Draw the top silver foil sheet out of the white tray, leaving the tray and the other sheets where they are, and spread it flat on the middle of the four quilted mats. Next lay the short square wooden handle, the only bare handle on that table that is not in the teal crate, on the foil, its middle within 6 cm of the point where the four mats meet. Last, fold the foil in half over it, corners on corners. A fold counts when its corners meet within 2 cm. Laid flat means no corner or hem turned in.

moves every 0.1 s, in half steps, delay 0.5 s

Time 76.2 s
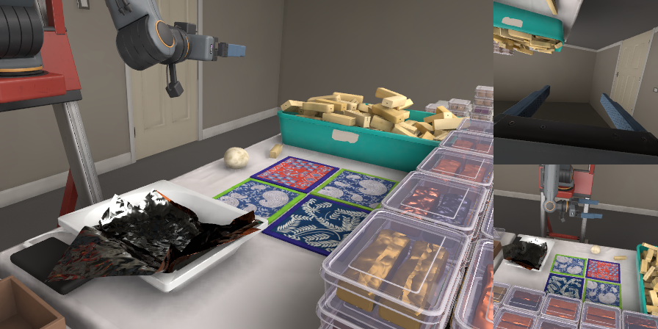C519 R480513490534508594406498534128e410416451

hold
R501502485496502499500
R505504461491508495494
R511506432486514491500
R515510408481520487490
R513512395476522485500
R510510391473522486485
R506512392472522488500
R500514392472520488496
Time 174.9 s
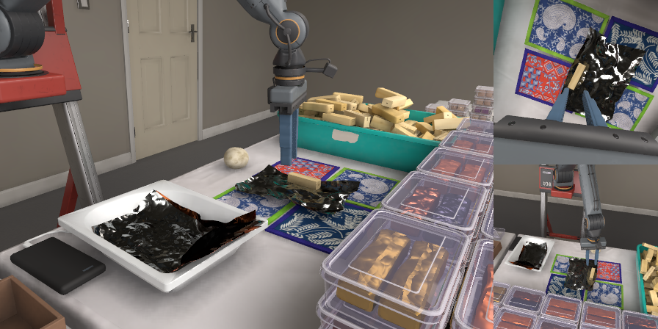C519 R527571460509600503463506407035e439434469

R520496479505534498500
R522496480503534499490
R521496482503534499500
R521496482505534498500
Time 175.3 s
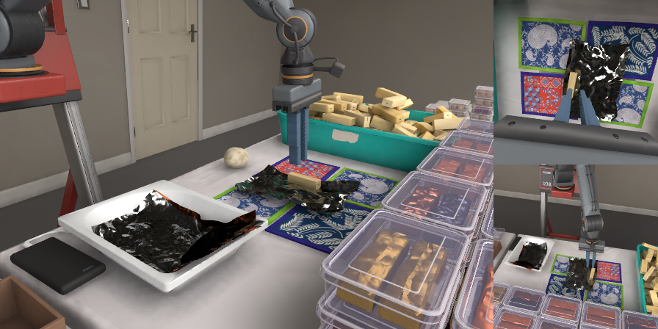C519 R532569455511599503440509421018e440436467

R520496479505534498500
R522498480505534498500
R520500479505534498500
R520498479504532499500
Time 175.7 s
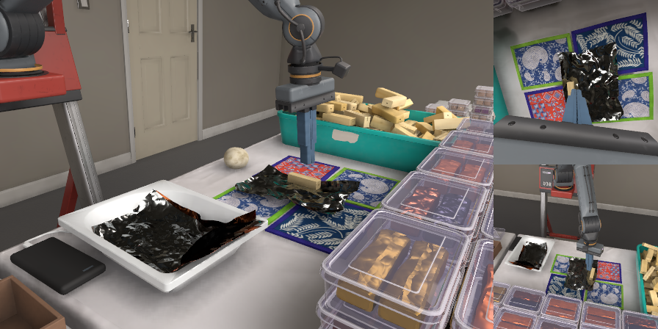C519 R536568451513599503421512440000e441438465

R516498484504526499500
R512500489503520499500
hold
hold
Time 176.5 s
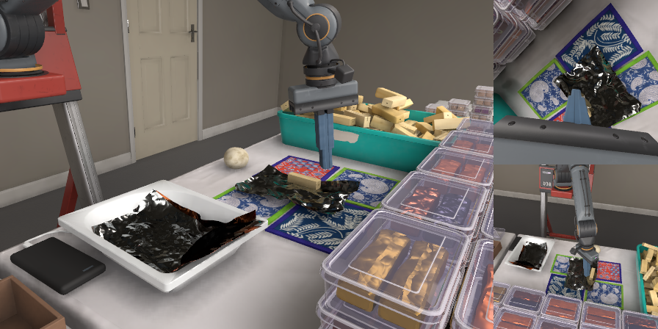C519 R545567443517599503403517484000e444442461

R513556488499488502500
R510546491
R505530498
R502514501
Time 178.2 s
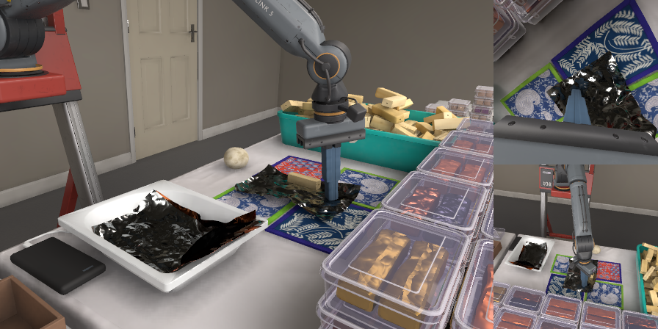C519 R548584439514599504404515475000e452455458

R500500500
hold
hold
R504500501499498502510
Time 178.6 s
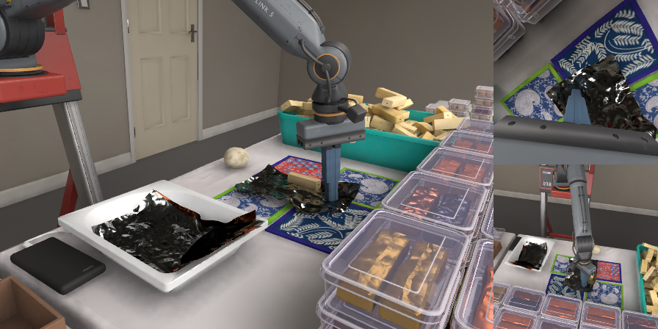C519 R548584439514599504404514475000e452456458

R508500503499498502512
R509500503499500502500
R510498501501500504522
R512500502500500506500
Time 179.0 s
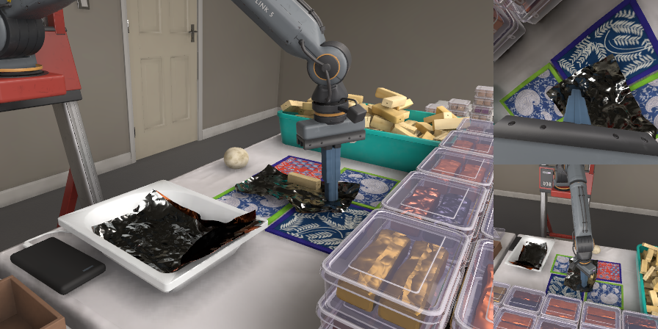C519 R548584439514599504404514475000e452456458

R511500504497500508523
R511500504497500508500
R511502504498500506511
R512502502498500506500
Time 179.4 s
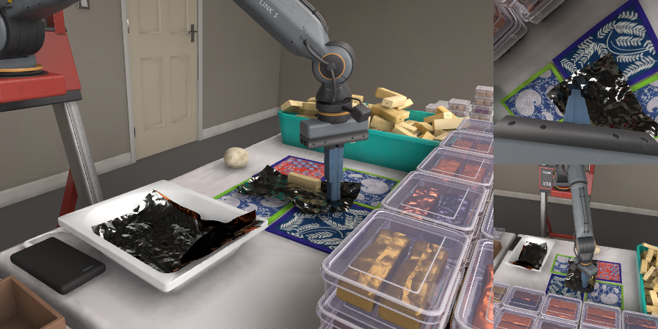C519 R550584440512599503404512474000e453457458

R513500505498500506511
R513502505
R512500502499500502511
R512502502
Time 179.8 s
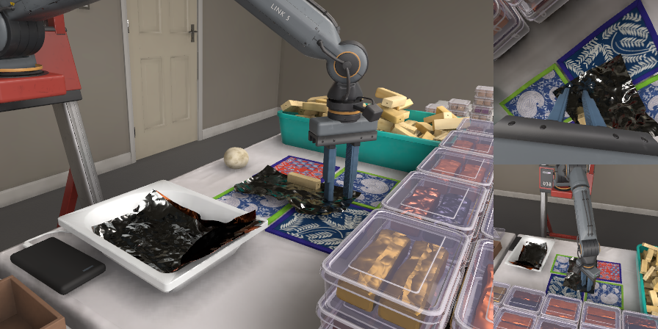C519 R552584441507600502404507474042e456463459

R511500504499500502510
R512500502
R508502501500500500506
hold
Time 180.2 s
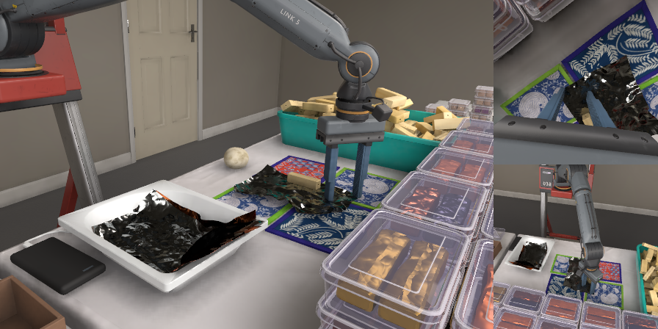C519 R555584441503600501403503474065e458468460

R502500501
hold
hold
hold
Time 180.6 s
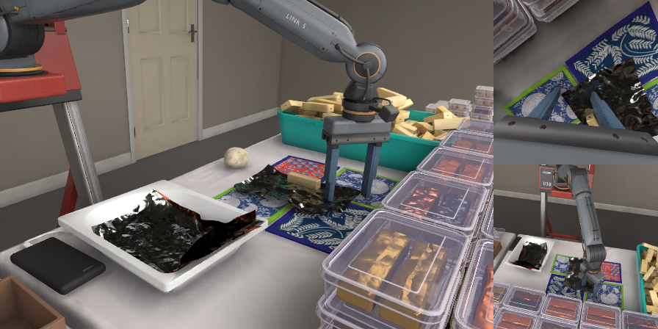C519 R558584442502600501403502474082e460473461

hold
hold
R500486500
R499470502
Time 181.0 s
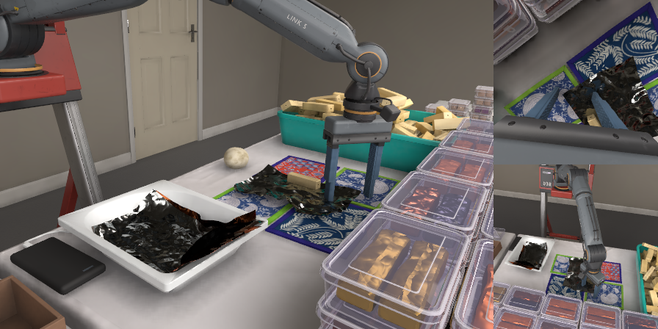C519 R558584442502600501403502474082e460474461

R497456503498498499500
R490450505496494499493
R476452513491488495500
R465460522484480492486
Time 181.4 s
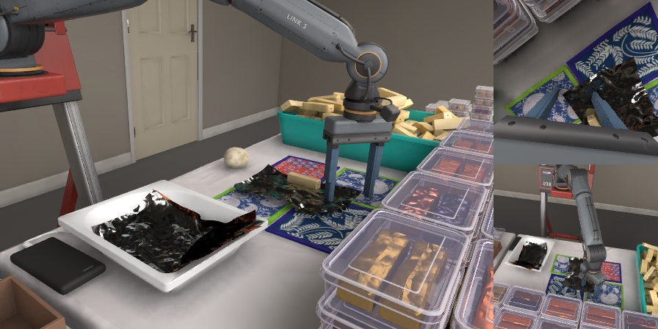C519 R558584442502600501403502474082e460474461

R459468528481476493500
R456474529483474494480
R453478530483472494500
R453482530484470492493
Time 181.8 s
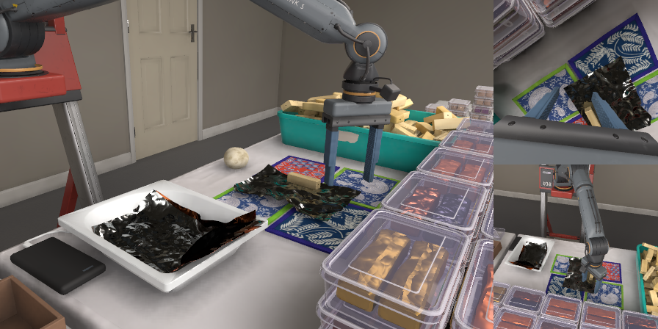C519 R556574443503600498404503471082e458467462

R455488531487470494500
R455492531489470496494
R455496533489470496500
R457498534489472494497
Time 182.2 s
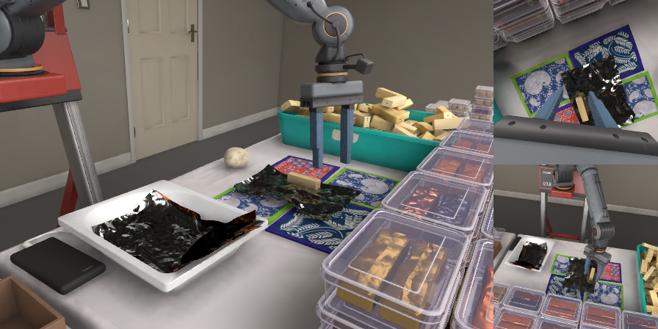C519 R547567449511598486412503453062e449447469

R465500528493476495500
R474502519497482497500
R488502511498490499500
hold
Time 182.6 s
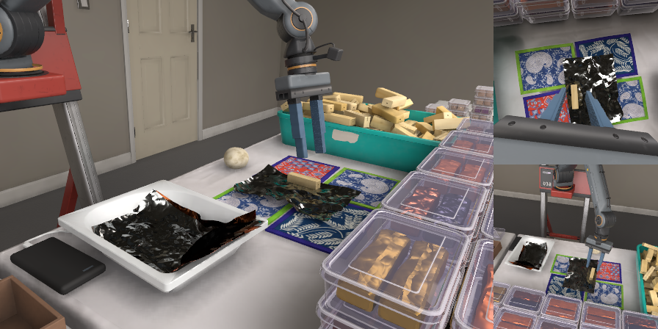C519 R537565456520596480426501433049e439434475

hold
hold
R504512495
R510528491500502500495
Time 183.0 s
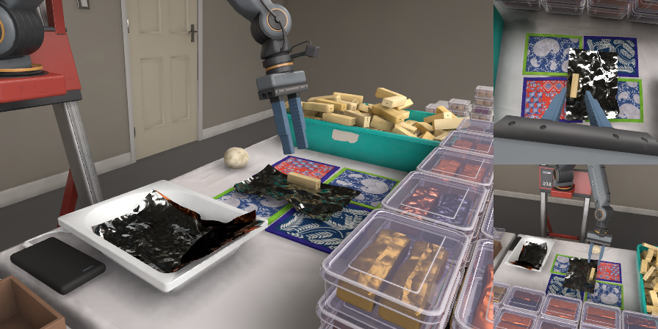C519 R530565462527594479438501422046e433427478

R515544488
R519550488500500500493
R519552488
R517546489499500497500
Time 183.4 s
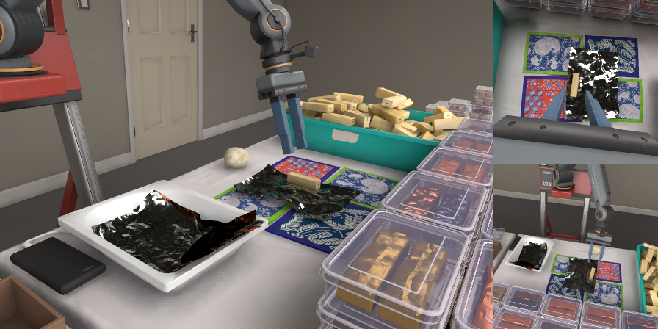C519 R530565462527594479438500421046e433427479

R510532491
R506520496
hold
R501502498
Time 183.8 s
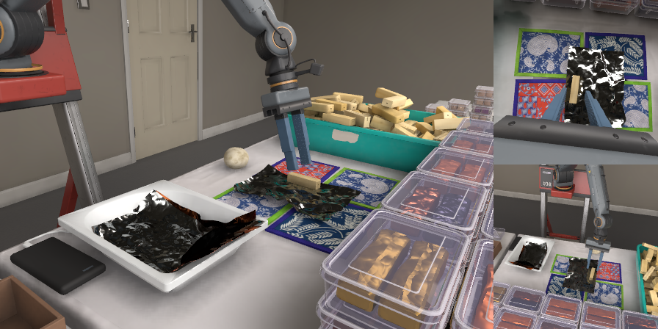C519 R534575459526594479438500422044e439433478

hold
R500500500500500500474
hold
hold
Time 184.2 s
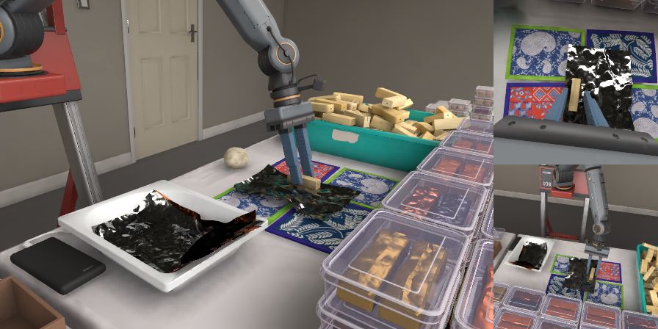C519 R536582458527594479438500422039e443438477

hold
hold
hold
hold
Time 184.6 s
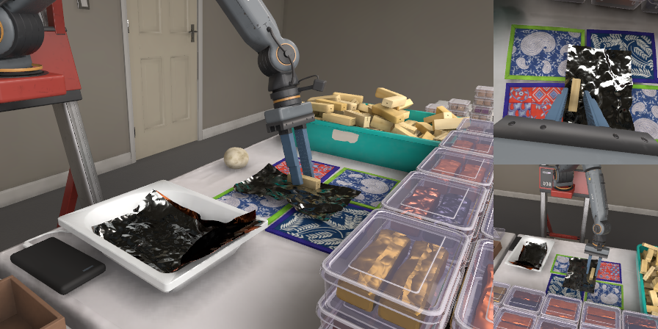C519 R536582458527594479438500422039e443439477

hold
R500490500
R500480500
R498476493502498501500
R496480482502494501500
R491488471500492500500
R490496467500492500500
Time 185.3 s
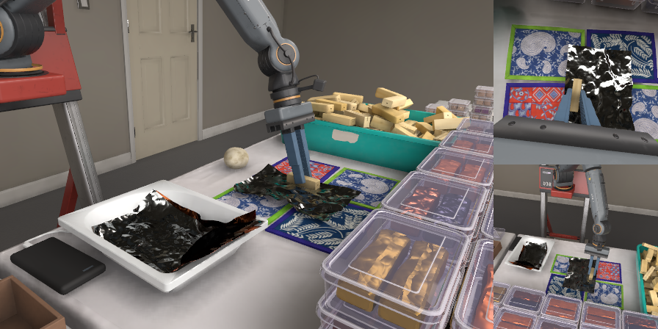C519 R536582458527594479438500422019e443439477

R492506470500494500500
R493514477500494500500
R496518488
R499516496
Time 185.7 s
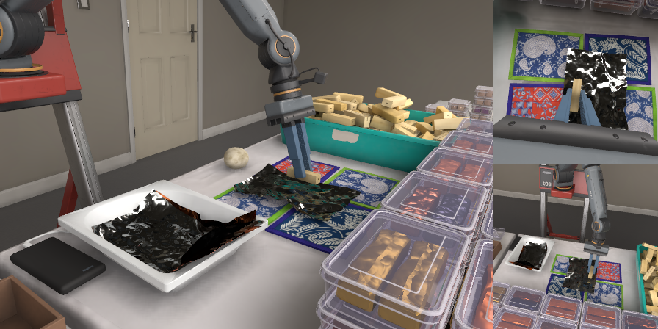C519 R535577456527594480439500420019e441436475

hold
hold
hold
hold
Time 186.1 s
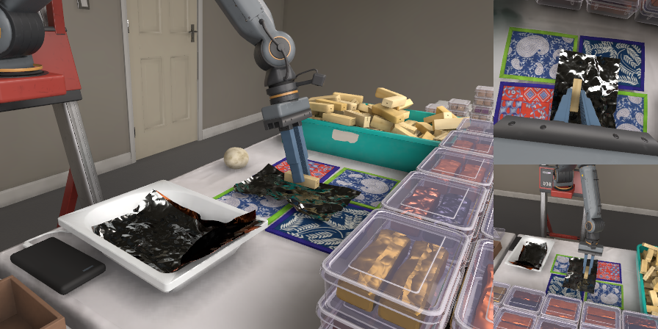C519 R534578450528594481444500417019e440435471

R498502499
R498506499
R500508500
R500508500
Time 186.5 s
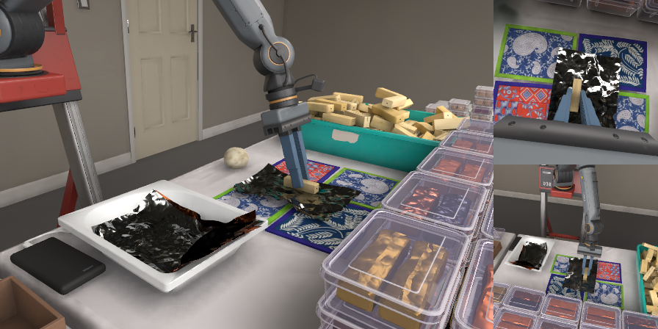C519 R534581449528594481444500417019e441437471

R500506500
R500500500
hold
hold
hold
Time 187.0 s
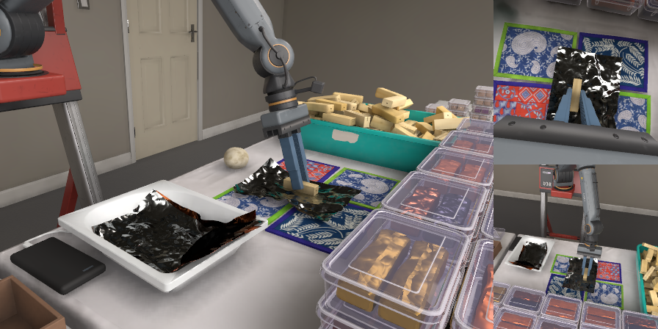C519 R533582449528594481444500417019e442437471

hold
hold
R500500500500500500515
hold
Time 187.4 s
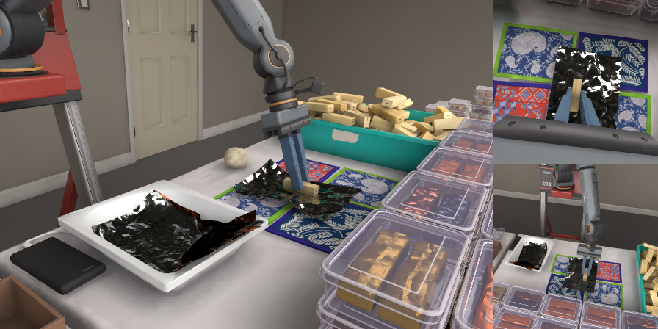C519 R534582449528594481444500417019e442437471

R500500500498500499500
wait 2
R500492500
R500480500
R498468499
R495458496500500500491
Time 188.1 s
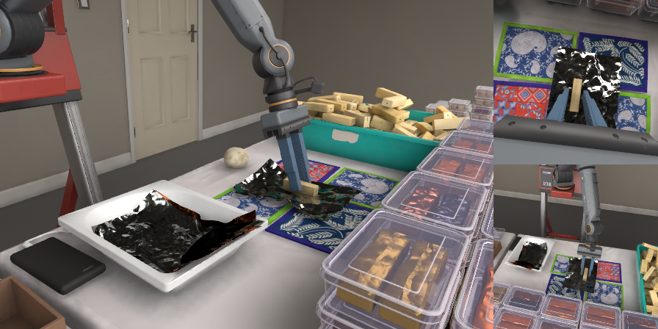C519 R533582449528594481444500417034e442437471

R485452488
R471452479501500503486
R470460477
R475472481500500500500
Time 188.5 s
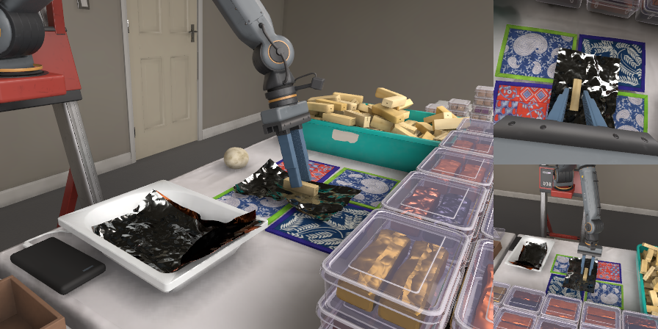C519 R533579449529594480444500417034e441436471

R485486488
hold
hold
R500498500
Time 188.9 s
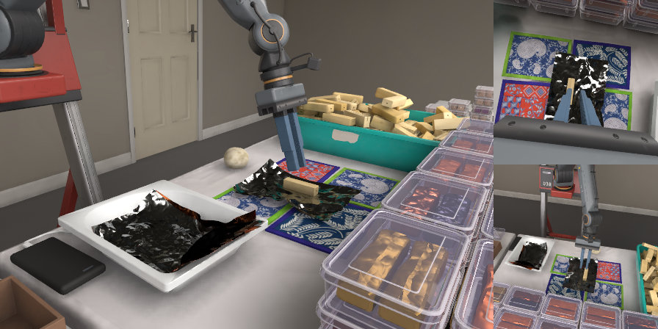C519 R529569446528594481444500417020e434429470

hold
hold
R499500502499494504500
R497502503498484506497
R492502506497476509500
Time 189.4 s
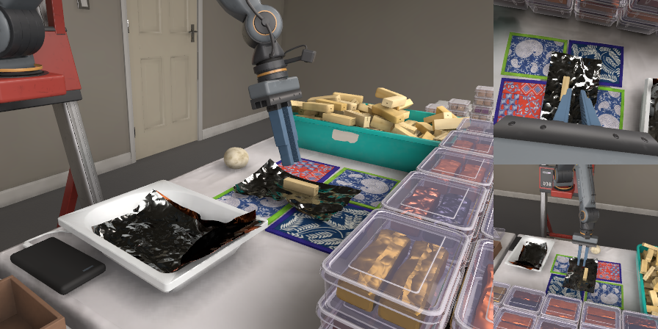C519 R526566444528594481444500417020e431426469

R489502507495472513500
R491502507495468513500
R491502507495468513496
R491502507495468513500
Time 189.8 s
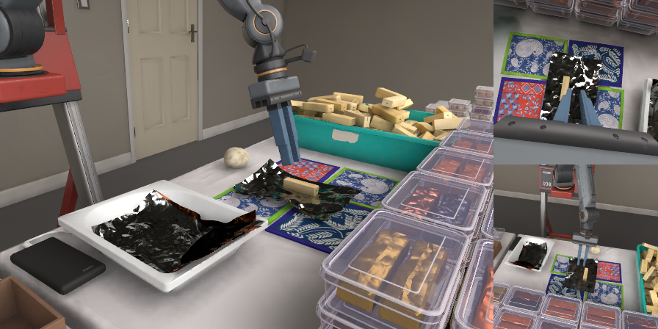C519 R526566444527594481446499416020e431426469

R491504507497468514500
R492506506498468512500
R492506506498466512496
R492506506500466513500
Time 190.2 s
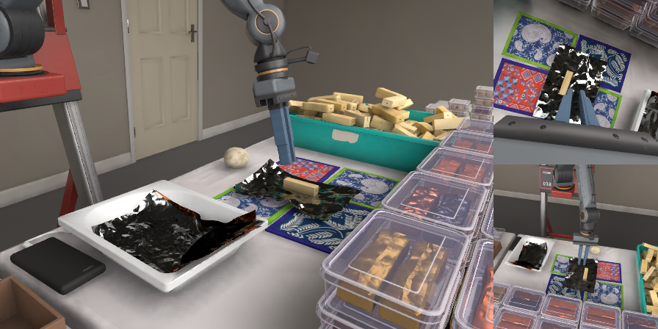C519 R524567445523596483465492407017e431426469

R494506506500468513500
R494506506502468511500
R494508506502466511500
R495508502502466511500
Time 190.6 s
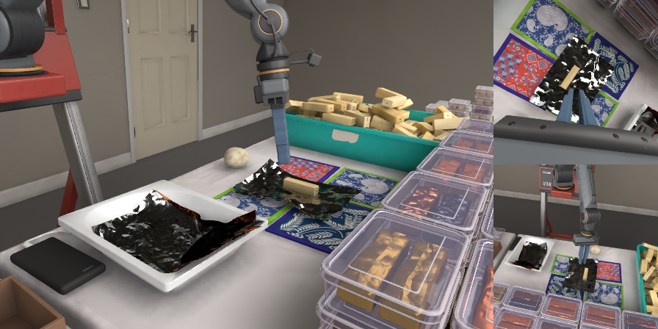C519 R523567447518597485490487401013e432427469

R496510505502468511491
R496510505503468510500
R496508505506466508500
R495510502507466509500
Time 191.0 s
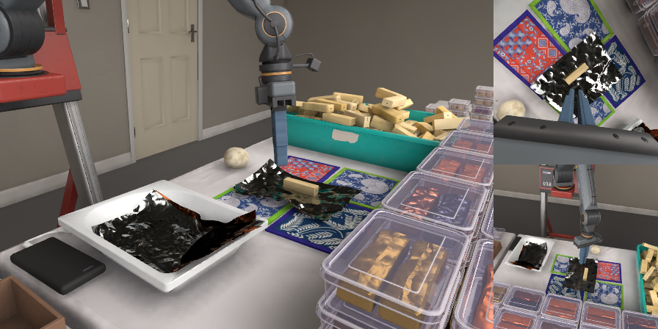C519 R521569448512599489517487402009e434429469

R497512503506466508500
R497512503506466508500
R497512503508468507500
R497512503509470505500
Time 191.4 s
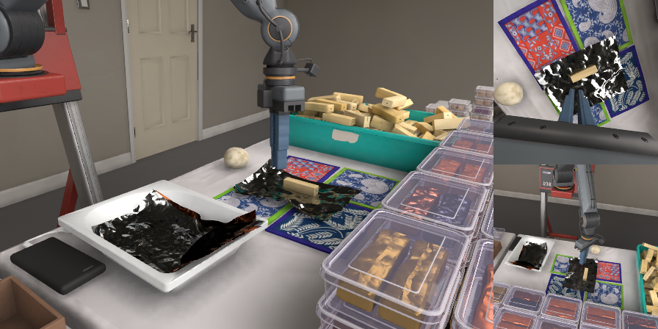C519 R520571449506600493543491410009e436432468

R497514503507472505500
R499522502507476505500
R499530502505482504500
R497530501503490503500
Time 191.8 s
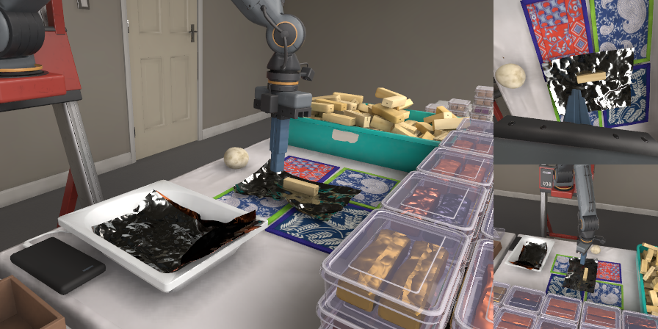C519 R519573450500600498565498424000e439435466

R500526500
R501514498
hold
hold
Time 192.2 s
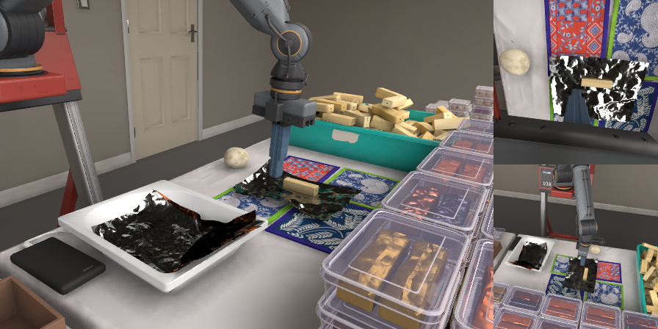C519 R519577450496600503580505440000e442439464

R500500500
hold
R500502500
R500504500
